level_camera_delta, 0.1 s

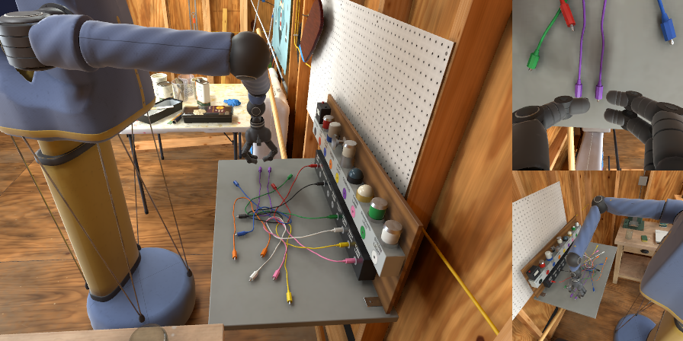R 28 781 1283, 8 99 6, -100 8 3, 22, tips 0 -23 159, 15 22 160, -15 21 160. Base. Camera 837, 1 54 84, 100 -1 0

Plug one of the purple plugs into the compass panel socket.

R500525492500502494499t500500500i500500500m500501500 B500500500
